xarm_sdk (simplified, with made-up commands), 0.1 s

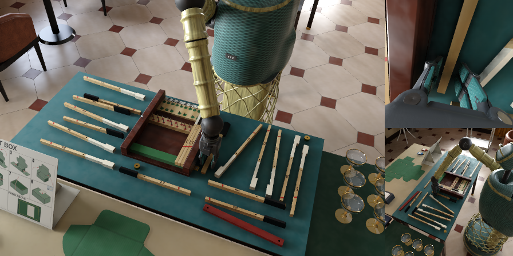R 685 149 822, 0 -1 -100, -15 99 -1, 38. Base. Camera 1557 546 2050, -60 -33 -73, -50 86 2
arm.set_servo_cartesian([685.0, 149.4, 822.1, -179.5, -0.2, -171.6])
arm.set_gripper_position(289)
base.move(0.0, 0.0, 0.0)

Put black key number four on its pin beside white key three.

arm.set_servo_cartesian([685.5, 149.2, 821.5, -179.5, -0.2, -171.6])
arm.set_gripper_position(0)
